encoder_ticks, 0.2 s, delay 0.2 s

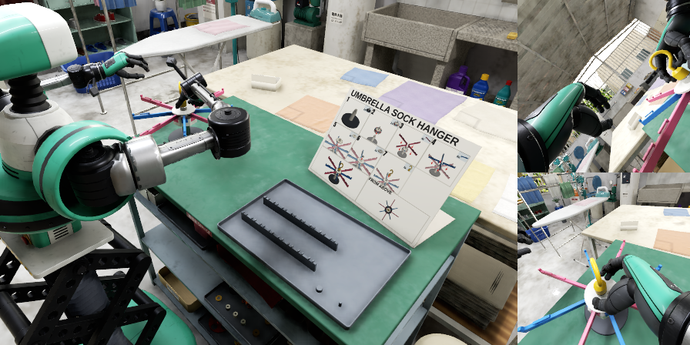R joints 98 24 -93 91 70 -37 83, 556 137 1004, -13 66 -74, 98 18 -1, 45, tips 15 17 124, 24 77 126, 7 77 125, -10 40 66, -22 39 60. L joints 152 109 -147 120 154 -4 -94, 542 334 1073, 83 -18 -52, -42 41 -81, 18, tips 15 -30 125, 24 -63 125, 6 -63 125, -10 -40 66, -21 -39 60. Torso joints 237. Base. Camera -176 -811 1578, 61 50 -61, 63 -77 0
3169,2319,986,3088,2843,1632,2989,45,15,17,124,24,77,126,7,77,125,-10,40,66,-22,39,60,3780,3289,381,3416,3796,1999,979,18,15,-30,125,24,-63,125,6,-63,125,-10,-40,66,-21,-39,60,237,0,0,2048

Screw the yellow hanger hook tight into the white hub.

3069,2233,1139,2829,3300,1498,2254,45,15,16,124,24,77,126,7,77,125,-10,40,65,-21,39,60,3780,3290,382,3415,3796,1998,979,18,15,-30,125,24,-63,125,6,-63,125,-10,-40,66,-21,-39,59,237,0,0,2048
